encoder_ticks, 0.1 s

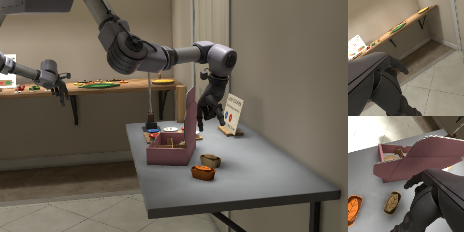R joints 0 38 93 54 -91 -81, 364 -471 923, -6 -34 -94, 9 93 -35, 61, tips 15 -5 124, 25 98 126, 5 43 74, -11 40 66, -27 38 60. L joints -32 29 98 -25 -48 93, 302 509 892, 18 6 -98, -54 -83 -15, 55, tips 15 1 125, 25 -94 126, 5 -44 74, -11 -40 66, -27 -38 59. Torso joints 623. Base. Camera -575 -1410 1247, 62 75 -21, 77 -64 -3
2044,2478,3106,2668,1015,1123,61,15,-5,124,25,98,126,5,43,74,-11,40,66,-27,38,60,1683,2378,3168,1762,1506,3111,55,15,1,125,25,-94,126,5,-44,74,-11,-40,66,-27,-38,59,623,0,0,2048

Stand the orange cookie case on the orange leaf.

2040,2524,2979,2808,1019,852,61,15,-5,124,25,98,126,5,43,74,-11,40,66,-27,37,59,1683,2377,3168,1761,1505,3111,55,15,1,125,25,-93,126,5,-44,74,-11,-40,65,-27,-38,60,623,0,0,2048
